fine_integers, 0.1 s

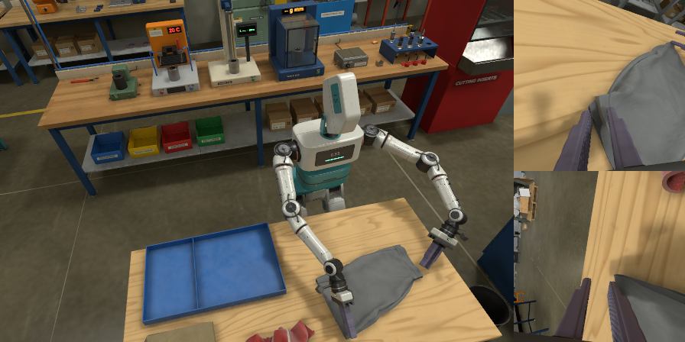R 842 -219 43, 82 -1 -58, -58 1 -82, 25. L 673 233 48, 36 -65 -67, -23 -76 61, 23. Base. Camera 1170 -635 1386, -69 16 -70, 27 96 -4
84180,-21915,4332,-16337,16586,-8568,2497,67315,23317,4753,23732,-1146,5614,2304,0,0,0

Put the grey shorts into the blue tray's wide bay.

84203,-21966,6029,-16548,16506,-8656,3347,66824,24210,6547,23814,-1135,5698,3104,-6,-1,0
